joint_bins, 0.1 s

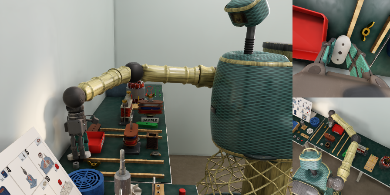R joints 94 5 84 67 102 84 -110, 832 195 35, -7 7 -100, 15 99 6, 42. Torso joints 469. Base. Camera 676 1158 534, -11 -96 -27, -99 11 2

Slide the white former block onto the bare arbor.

129 128 129 127 129 130 128 65 128 128 128 128
